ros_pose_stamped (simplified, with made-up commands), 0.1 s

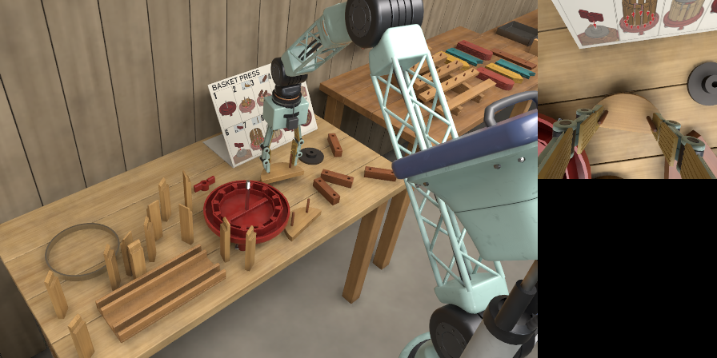R 841 -236 87, 0 0 -100, -28 -96 0, 87. Base. Camera -66 687 1096, 55 -53 -64, -66 -75 6
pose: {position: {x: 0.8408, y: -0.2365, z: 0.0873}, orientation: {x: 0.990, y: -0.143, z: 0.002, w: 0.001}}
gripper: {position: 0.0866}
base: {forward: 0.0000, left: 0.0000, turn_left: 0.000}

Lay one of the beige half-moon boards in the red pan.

pose: {position: {x: 0.8364, y: -0.2163, z: 0.1403}, orientation: {x: 0.992, y: -0.130, z: -0.002, w: 0.001}}
gripper: {position: 0.0769}
